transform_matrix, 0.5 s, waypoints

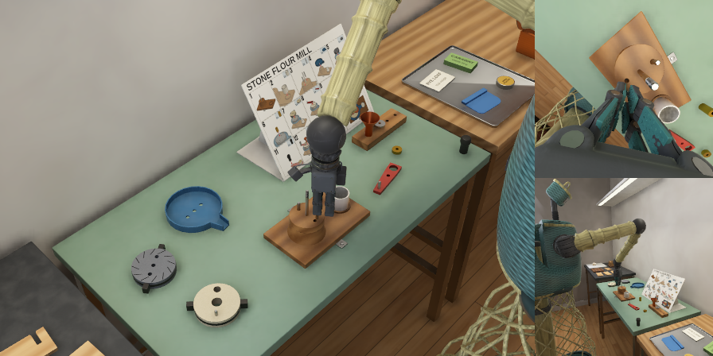R 584 46 129, 0 -1 -100, 44 -90 1, 6. Base. Camera 14 1030 1299, 44 -58 -69, -82 -58 -3
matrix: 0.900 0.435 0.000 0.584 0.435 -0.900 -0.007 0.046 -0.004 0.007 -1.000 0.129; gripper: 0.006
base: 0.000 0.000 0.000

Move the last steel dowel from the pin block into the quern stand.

matrix: 0.901 0.435 0.000 0.588 0.435 -0.901 -0.007 0.048 -0.003 0.007 -1.000 0.118; gripper: 0.000
